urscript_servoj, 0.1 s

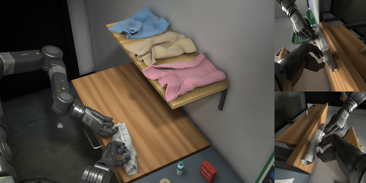R joints 18 80 -29 129 67 -16 -63, 465 -243 829, 83 2 -56, 0 100 5, 10, tips 15 37 123, 23 62 125, 6 61 124, -10 40 61, -21 39 55. L joints 78 20 -93 119 6 -62 10, 473 -92 831, 83 0 -56, -4 100 -6, 20, tips 15 -29 124, 24 -66 126, 6 -64 125, -10 -40 66, -21 -39 59. Torso joints 190. Base. Camera 207 -861 1771, 32 66 -68, 89 -45 -1
servoj([0.3129, 1.3901, -0.5096, 2.2448, 1.1705, -0.2753, -1.1022]) # right
rq_move(229) # right
set_thumb([0.015, 0.037, 0.123]) # right
set_index([0.023, 0.062, 0.125]) # right
set_middle([0.006, 0.061, 0.124]) # right
set_ring([-0.010, 0.040, 0.061]) # right
set_little([-0.021, 0.039, 0.055]) # right
servoj([1.3563, 0.3493, -1.6213, 2.0821, 0.1046, -1.0772, 0.1690]) # left
rq_move(201) # left
set_thumb([0.015, -0.029, 0.124]) # left
set_index([0.024, -0.066, 0.126]) # left
set_middle([0.006, -0.064, 0.125]) # left
set_ring([-0.010, -0.040, 0.066]) # left
set_little([-0.021, -0.039, 0.059]) # left
set_torso([0.190])
set_base([0.000, 0.000, 0.0000])

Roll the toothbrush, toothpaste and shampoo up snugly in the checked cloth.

servoj([0.2401, 1.4410, -0.4659, 2.2842, 1.0886, -0.2361, -1.0050]) # right
rq_move(220) # right
set_thumb([0.015, 0.035, 0.124]) # right
set_index([0.023, 0.063, 0.125]) # right
set_middle([0.006, 0.062, 0.125]) # right
set_ring([-0.010, 0.041, 0.060]) # right
set_little([-0.021, 0.040, 0.055]) # right
servoj([1.3536, 0.3432, -1.6265, 2.1201, 0.0969, -1.1210, 0.1772]) # left
rq_move(199) # left
set_index([0.025, -0.066, 0.126]) # left
set_middle([0.006, -0.065, 0.125]) # left
set_base([0.000, 0.000, -0.0001])
